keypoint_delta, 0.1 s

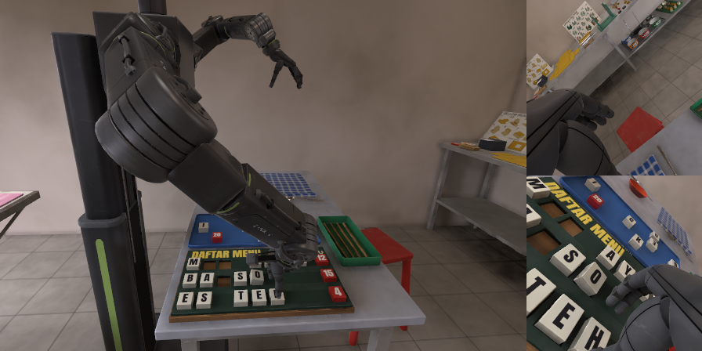R 42 428 511, 0 100 0, -12 0 99, 46, tips 12 9 105, 20 67 106, 5 67 106, -8 35 48, -18 34 44. L 78 12 1012, 0 100 0, -99 0 -11, 81, tips 13 10 103, 18 -89 104, 3 -90 105, -11 -90 102, -24 -88 86. Base. Camera 482, 1 32 95, 100 -3 0

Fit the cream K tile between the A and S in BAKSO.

R495493550500501493500501506t500499500i500504500m500505500r500499505l500498504 L500500500500500500500500500 B500500500
